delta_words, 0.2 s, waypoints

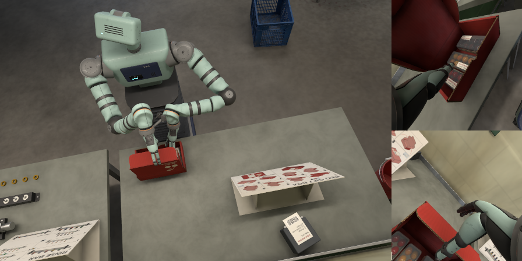R -266 1031 393, 1 100 -7, 17 -7 -98, 81, tips 13 -10 103, 18 89 104, 3 89 105. L -226 1223 549, 2 97 24, 8 -25 97, 25, tips 47 -87 62, 23 -121 81, 4 -129 86. Base. Camera 2096, -8 90 43, 100 9 0

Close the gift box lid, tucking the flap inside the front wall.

R right 0 close 1t500500501i500501500m500500500 L left 1 down 31 near 7 tipaway 0 close 1t501500500i500500500m500500500 B500500500
